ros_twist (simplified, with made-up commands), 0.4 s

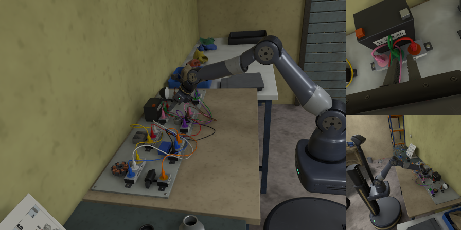R 759 -132 59, 64 -5 -77, -8 -100 -1, 18. Base. Camera 372 1089 684, 26 -85 -46, -96 -24 -11

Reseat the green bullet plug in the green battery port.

twist: {linear: {x: 0.003, y: 0.025, z: 0.031}, angular: {x: 0.00, y: 0.00, z: 0.00}}
gripper: {position: 0.018}
cmd_vel: {linear: {x: 0.000, y: 0.000}, angular: {z: 0.000}}
